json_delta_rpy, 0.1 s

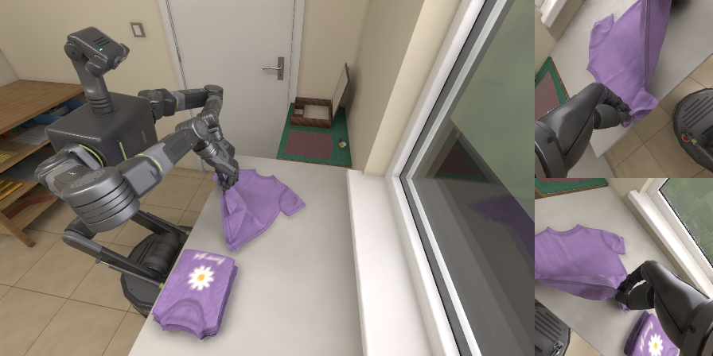R 424 -41 184, -17 -4 -98, 96 22 -18, 1, tips 17 38 126, 21 54 126, 7 54 126, -12 47 122, -28 48 109. L 324 189 62, -29 6 -95, -93 20 30, 0, tips 15 -45 125, 23 -54 127, 2 -49 125, -12 -47 122, -27 -49 109. Base. Camera 666 -626 749, -12 74 -66, 99 16 1

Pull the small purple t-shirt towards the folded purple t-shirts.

{"right": {"position": {"x": -1.5, "y": -1.5, "z": -2.1}, "grip": 0.00}}
